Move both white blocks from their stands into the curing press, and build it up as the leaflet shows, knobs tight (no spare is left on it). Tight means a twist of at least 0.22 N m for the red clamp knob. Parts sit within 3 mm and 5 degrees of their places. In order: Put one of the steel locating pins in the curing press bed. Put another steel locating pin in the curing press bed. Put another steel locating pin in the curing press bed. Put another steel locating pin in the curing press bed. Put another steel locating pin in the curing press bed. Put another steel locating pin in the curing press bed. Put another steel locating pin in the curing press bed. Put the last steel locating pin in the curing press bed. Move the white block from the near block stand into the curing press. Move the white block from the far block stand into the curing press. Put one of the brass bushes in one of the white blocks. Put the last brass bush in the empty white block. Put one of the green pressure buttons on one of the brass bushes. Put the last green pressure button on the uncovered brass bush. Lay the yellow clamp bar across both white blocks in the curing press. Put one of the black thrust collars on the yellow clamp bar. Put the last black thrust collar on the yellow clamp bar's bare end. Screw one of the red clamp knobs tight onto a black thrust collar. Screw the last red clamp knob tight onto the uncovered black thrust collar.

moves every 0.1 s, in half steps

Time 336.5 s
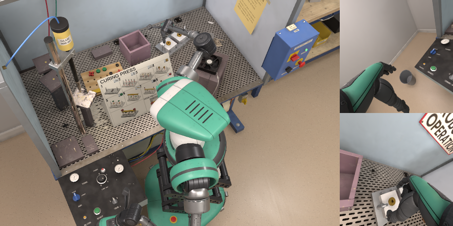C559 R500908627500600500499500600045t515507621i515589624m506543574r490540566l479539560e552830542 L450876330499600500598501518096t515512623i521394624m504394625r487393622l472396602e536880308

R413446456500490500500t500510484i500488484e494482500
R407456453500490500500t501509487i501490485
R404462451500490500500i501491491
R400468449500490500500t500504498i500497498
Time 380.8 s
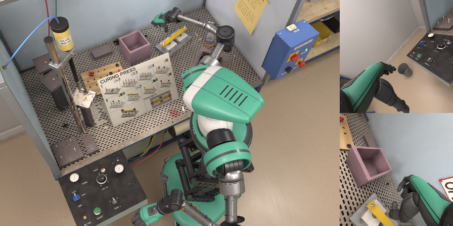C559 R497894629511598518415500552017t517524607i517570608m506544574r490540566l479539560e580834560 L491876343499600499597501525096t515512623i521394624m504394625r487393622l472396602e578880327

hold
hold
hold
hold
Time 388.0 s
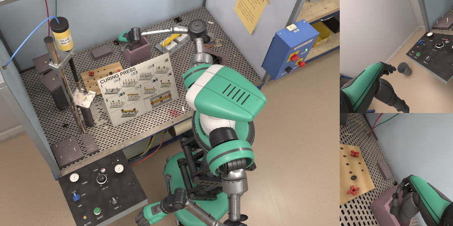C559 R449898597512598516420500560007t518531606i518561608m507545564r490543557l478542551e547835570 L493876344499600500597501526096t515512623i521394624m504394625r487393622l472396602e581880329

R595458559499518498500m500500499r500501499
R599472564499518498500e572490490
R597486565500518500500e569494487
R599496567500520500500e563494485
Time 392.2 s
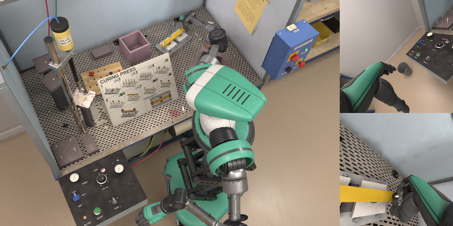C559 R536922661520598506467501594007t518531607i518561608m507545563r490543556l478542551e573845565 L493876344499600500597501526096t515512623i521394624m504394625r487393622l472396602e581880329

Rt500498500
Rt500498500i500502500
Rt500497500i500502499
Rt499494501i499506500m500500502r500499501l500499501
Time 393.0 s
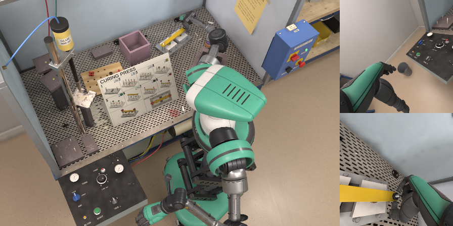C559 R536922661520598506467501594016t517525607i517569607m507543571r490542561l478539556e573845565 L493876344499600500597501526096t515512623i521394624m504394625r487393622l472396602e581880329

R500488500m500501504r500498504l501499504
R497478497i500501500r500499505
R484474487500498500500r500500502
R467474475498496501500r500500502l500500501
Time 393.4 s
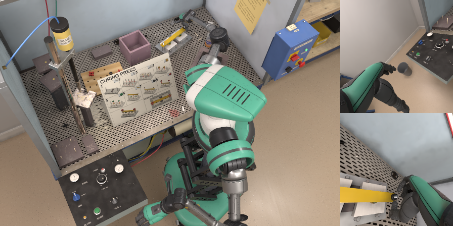C559 R534919659519598506466501594017t517525607i517570608m507544574r490540565l479539559e574843565 L493876344499600500597501526096t515512623i521394624m504394625r487393622l472396602e581880329

R446472459497494503500
R430468446498492504500
R418468438498488504500
R415468435498488504500e506484498
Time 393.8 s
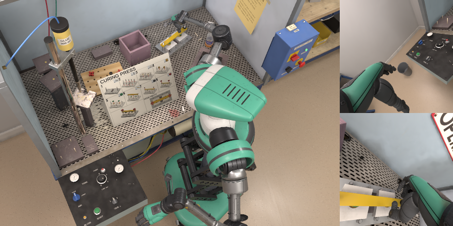C559 R522913650517598506461501592017t517525607i517570608m507544574r490540566l478539560e577838564 L493876344499600500597501526096t515512623i521394624m504394625r487393622l472396602e581880329

R411470433495488504500e500492500
R411472433495488504500
R411476433495488504500
R411478433498488504500
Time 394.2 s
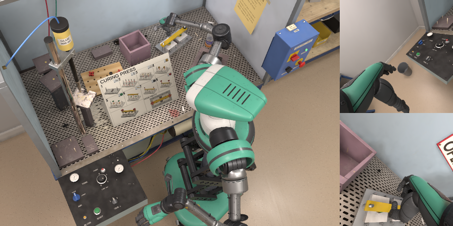C559 R502907635513599506453501588017t517525607i517570608m507544574r490540566l478539560e576836564 L493876344499600500597501526096t515512623i521394624m504394625r487393622l472396602e581880329

R410478432497488505500
R410480432495488504500
R410484432495488504500e466504512
R409486433498488504500e462510513
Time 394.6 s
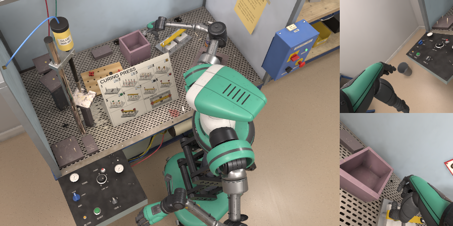C559 R484903621510599505446502584017t517525607i517570608m507544574r490540566l478539560e571835566 L493876344499600500597501526096t515512623i521394624m504394625r487393622l472396602e581880329

R410488432497488505500e459510513
R410490432497488505500e452508514
R410496432497488505500e446508513
R410498432498488504500e442508511
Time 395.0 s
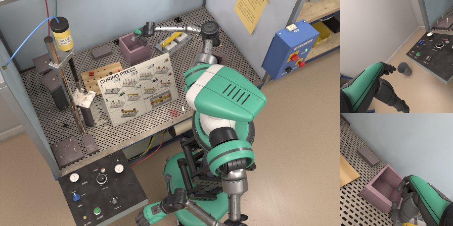C559 R468902608507600504440501580017t517525607i517570608m507544574r490540566l478539560e562837569 L493876344499600500597501526096t515512623i521394624m504394625r487393622l472396602e581880329

R410502432498488504500
R410508432498488504500
R410514432497488505500
R411522433495488504500
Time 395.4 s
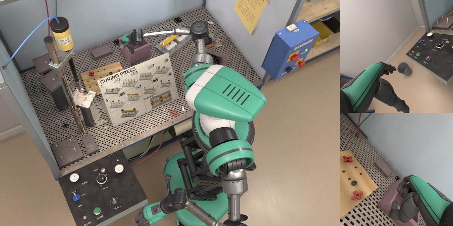C559 R447904593504600502432501574017t517525607i517570608m507544574r490540566l478539560e548838570 L493876344499600500597501526096t515512623i521394624m504394625r487393622l472396602e581880329

R415532435498488504500
R418542438498488504500
R423556441498490504500
R432568449498492504500
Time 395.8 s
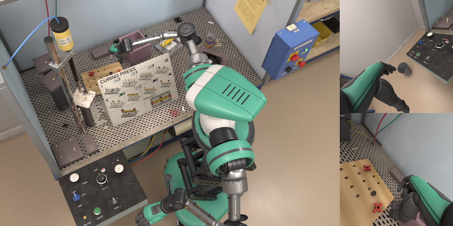C559 R432911582502600501427501569017t517525607i517570608m507544574r490540566l478539560e532840569 L493876344499600500597501526096t515512623i521394624m504394625r487393622l472396602e581880329

R447578461498492504500
R462582472
R479572484500496503500
R490558490
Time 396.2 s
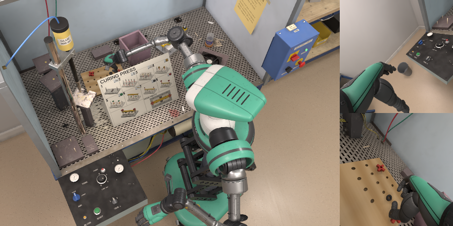C559 R424927575501600500425501566017t517525607i517570608m507544574r490540566l478539560e520844565 L493876344499600500597501526096t515512623i521394624m504394625r487393622l472396602e581880329

R496542498
R499532498
R501518502
R500508500
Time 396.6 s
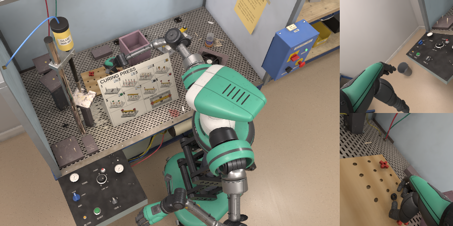C559 R423934574500600500424500565017t517525607i517570608m507544574r490540566l478539560e517845564 L493876344499600500597501526096t515512623i521394624m504394625r487393622l472396602e581880329

R500502500
hold
hold
hold
R500504503
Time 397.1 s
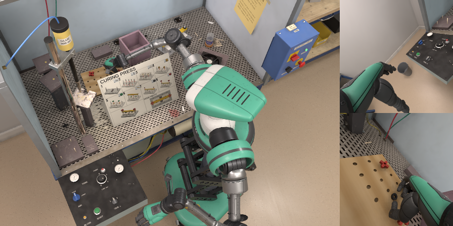C559 R423935574500600500424500565017t517525607i517570608m507544574r490540566l478539560e517846564 L493876344499600500597501526096t515512623i521394624m504394625r487393622l472396602e581880329

R500512503
R498516501
R497514500
R500510500
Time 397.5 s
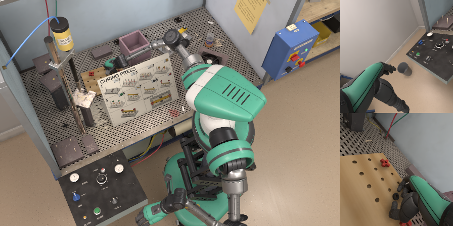C559 R423938575500600500424500566017t517525607i517570608m507544574r490540566l478539560e516846563 L493876344499600500597501526096t515512623i521394624m504394625r487393622l472396602e581880329

hold
R500502500
R500502500
Rt500505500i500495501
hold
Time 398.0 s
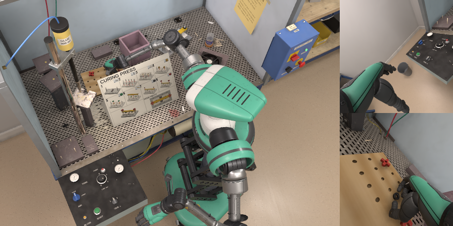C559 R423938575500600500424500566016t517526607i517569607m507544574r490540566l478539560e516847563 L493876344499600500597501526096t515512623i521394624m504394625r487393622l472396602e581880329

hold
Ri500495500
Rt500501500i500495500
Rt500502500i500495500
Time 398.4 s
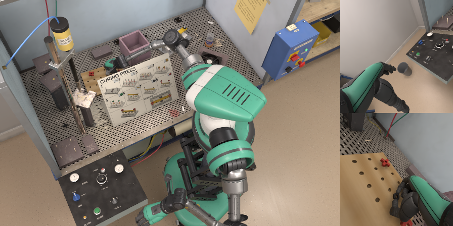C559 R423938575500600500424500566008t517530607i518562608m507544574r490540566l478539560e516847563 L493876344499600500597501526096t515512623i521394624m504394625r487393622l472396602e581880329

Rt500498500i500499500
Rt500501499i500498499m500500499r500500499l500500499
Rt501504498i501496498m500500497r500500497l501500497
hold
Rt501505498i501495498m500500497r500500497l501501497
R500498500m500500497r500500497l501500497
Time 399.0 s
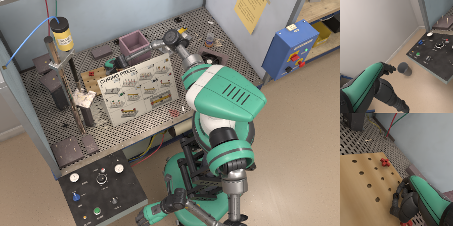C559 R423938575500600500424500566007t518531606i518561607m507544571r490540563l479539557e516847563 L493876344499600500597501526096t515512623i521394624m504394625r487393622l472396602e581880329

R500494500i501494498m500500497r500500497l500500498
R500488500m500500497r500500497l500500498
R500474500m500500497r500500497l500500498
R503456500
